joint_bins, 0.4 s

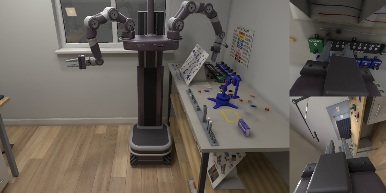R joints 51 58 38 98 18 -103 99, 302 -601 251, 35 -94 0, 8 3 -100, 26. L joints 112 40 43 65 -6 40 159, -106 562 161, -1 -15 -99, -100 6 0, 44. Torso joints 863. Base. Camera 1888 -34 725, -91 -1 -42, -1 100 -1

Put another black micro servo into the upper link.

128 128 128 128 128 128 128 69 128 130 130 128 129 122 130 119 128 128 128 128
